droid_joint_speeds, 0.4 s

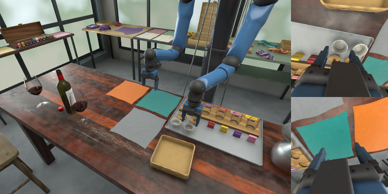R joints 5 3 105 0 -108 -5, 450 -250 126, 0 0 -100, 0 -100 0, 94. L joints -13 23 70 0 -92 19, 559 103 77, 0 0 -100, 11 -99 0, 68. Torso joints 781. Base. Camera 1229 299 724, -65 -49 -59, -59 80 -1

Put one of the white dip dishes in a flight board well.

[0.00, 0.00, 0.00, 0.00, 0.00, 0.00, 0.00, 0.00, 0.03, -0.29, 0.00, 0.26, 0.00, 0.28, 0.000, 0.000, 0.000, 0.000]
